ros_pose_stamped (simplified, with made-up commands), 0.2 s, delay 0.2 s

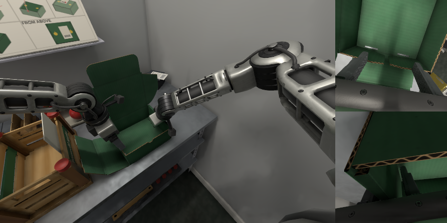R 525 -57 30, 46 11 -88, -43 90 -11, 36. L 423 120 91, 6 -14 -99, -89 -45 1, 89. Base. Head -11 45. Camera 117 -16 497, 70 -14 -70, -20 -98 0
right_pose: {position: {x: 0.5254, y: -0.0573, z: 0.0299}, orientation: {x: -0.225, y: 0.943, z: 0.001, w: 0.245}}
right_gripper: {position: 0.0362}
left_pose: {position: {x: 0.4231, y: 0.1201, z: 0.0912}, orientation: {x: 0.850, y: -0.522, z: 0.059, w: 0.044}}
left_gripper: {position: 0.0887}
base: {forward: 0.0000, left: 0.0000, turn_left: 0.000}
head: {pan: -0.200, tilt: 0.780}

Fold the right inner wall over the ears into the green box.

right_pose: {position: {x: 0.5256, y: -0.0528, z: 0.0294}, orientation: {x: -0.216, y: 0.946, z: 0.037, w: 0.238}}
right_gripper: {position: 0.0282}
left_pose: {position: {x: 0.4245, y: 0.1220, z: 0.0837}, orientation: {x: 0.851, y: -0.521, z: 0.054, w: 0.046}}
left_gripper: {position: 0.0897}
